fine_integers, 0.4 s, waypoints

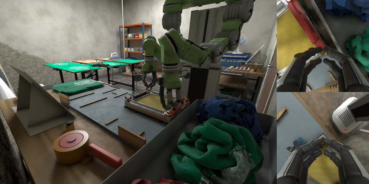R 399 -159 105, 0 0 -100, -78 63 0, 3, tips 18 -9 146, 18 9 147, -18 9 147, -18 -10 147. L 591 92 108, -10 0 -99, 54 84 -5, 3, tips 18 9 147, 18 -9 147, -18 -10 147, -18 9 147. Base. Camera 1073 334 356, -71 -62 -33, -65 76 -1
39866,-15889,10517,13531,-28348,-82,273,1836,-949,14621,1842,924,14685,-1842,937,14650,-1842,-1033,14692,59093,9178,10763,-8617,-29165,419,277,1826,937,14689,1842,-940,14653,-1842,-1010,14663,-1842,913,14684,0,0,0

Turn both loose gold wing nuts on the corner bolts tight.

39887,-15910,10517,25232,-18738,-79,278,1836,-965,14627,1842,952,14690,-1842,967,14662,-1842,-1000,14697,59065,9163,10683,5938,-29777,-341,267,1764,891,14650,1842,-954,14607,-1842,-981,14606,-1842,932,14621,24,-35,-1
